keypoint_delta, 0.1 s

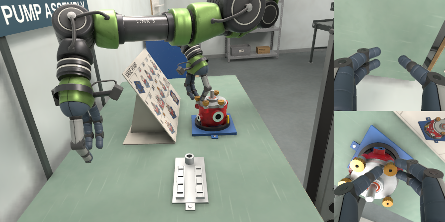R 87 343 867, 0 100 0, -62 0 78, 21, tips 0 -20 145, 12 18 147, -12 18 146. L -180 266 431, 0 100 0, 2 0 -100, 30, tips 0 24 145, 12 -23 147, -12 -23 146. Base. Camera 1319, -4 41 91, 100 9 0

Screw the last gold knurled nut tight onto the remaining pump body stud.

R499500500504500496498500504t500498500i500504500m500502500 L500500500t500500500i500500500m500500500 B500500500
